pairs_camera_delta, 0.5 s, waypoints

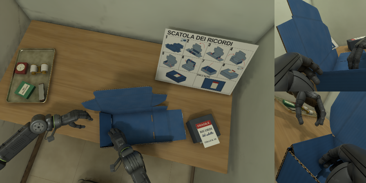R -117 239 916, -29 23 93, -38 -92 11, 71, tips 13 -3 104, 18 80 106, 4 81 105, -11 82 102, -23 82 89. L -246 154 904, 62 42 66, -69 70 21, 38, tips 13 -18 104, 17 -74 106, 3 -61 105, -10 -62 103, -23 -65 92. Base. Camera 1769, -1 -33 -94

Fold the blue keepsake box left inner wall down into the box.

R: position x=+0 y=+0 z=+0 rotation rx=+0.2 ry=+0.7 rz=+0.3 grip=-1 thumb thumb_x=+0 thumb_y=+0 thumb_z=+0 index index_x=+0 index_y=-1 index_z=-1 middle middle_x=+0 middle_y=+0 middle_z=+1 ring ring_x=+0 ring_y=+0 ring_z=+0 little little_x=+0 little_y=+0 little_z=+0 | L: position x=+3 y=+10 z=-13 rotation rx=+18.9 ry=+0.4 rz=+13.7 grip=-13 thumb thumb_x=+0 thumb_y=+0 thumb_z=+1 index index_x=+0 index_y=+11 index_z=+0 middle middle_x=+0 middle_y=+1 middle_z=+0 ring ring_x=+0 ring_y=+1 ring_z=+0 little little_x=+0 little_y=+2 little_z=+0 | base forward=+0 left=+0 turn_left=+0.0
